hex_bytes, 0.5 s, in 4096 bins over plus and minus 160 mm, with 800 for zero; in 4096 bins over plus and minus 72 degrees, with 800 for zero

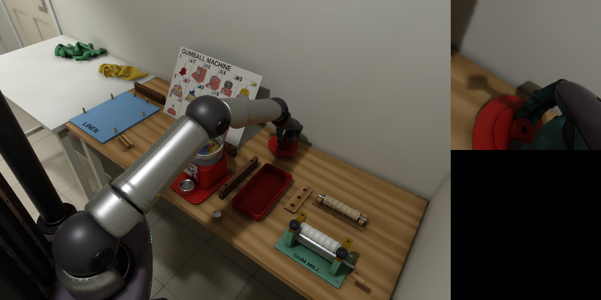R 226 765 905, 0 100 0, 69 0 73, 23, tips 15 27 124, 23 66 125, 5 64 125, -10 42 57, -22 41 51. Base. Camera 823, 0 67 74, 100 0 0

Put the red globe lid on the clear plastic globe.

9305353967FD7FF6E9E9A800800800800800800800800800800800800800800800800800800
